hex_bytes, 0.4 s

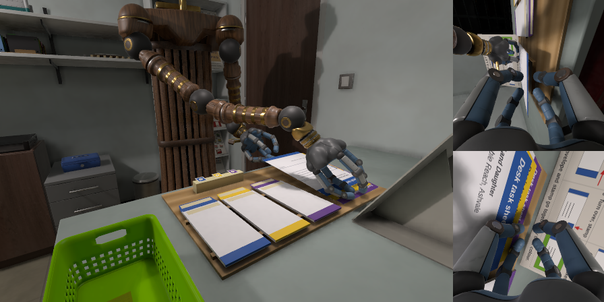R 379 288 600, 61 71 -35, 8 -50 -86, 31, tips 0 -25 179, 25 0 179, 0 26 179, -26 0 179. L 180 263 894, 51 30 -80, -71 67 -20, 37, tips 0 28 179, 28 0 179, 0 -29 179, -28 0 179. Base. Camera 330, -1 26 96, 100 2 0

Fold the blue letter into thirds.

800800800800800800D498007F27FF80080080080080080080080080080E7E892181A81B7FEE378007AE8017B680080280084D80284D800802800800800
